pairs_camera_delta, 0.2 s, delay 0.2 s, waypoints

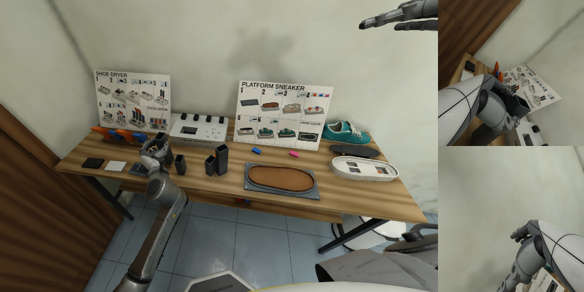R 346 -268 346, -42 -41 81, 89 -36 28, 104, tips 9 -10 133, 25 112 135, 7 113 135, -11 113 131. L -234 -14 682, 23 -60 77, 97 15 -17, 25, tips 15 -30 134, 26 -72 135, 7 -72 135, -12 -47 60. Base. Camera 631, 0 -69 -73

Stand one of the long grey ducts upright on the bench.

R: position x=+0 y=+0 z=-1 rotation rx=+0.1 ry=+0.0 rz=+0.0 | L: position x=+1 y=-1 z=+0 rotation rx=+0.0 ry=+0.1 rz=+0.1 grip=-15 thumb thumb_x=+0 thumb_y=-20 thumb_z=-6 index index_x=-1 index_y=+9 index_z=-2 middle middle_x=+0 middle_y=+10 middle_z=-4 ring ring_x=+0 ring_y=+1 ring_z=+0 | base forward=+0 left=+1 turn_left=+0.0
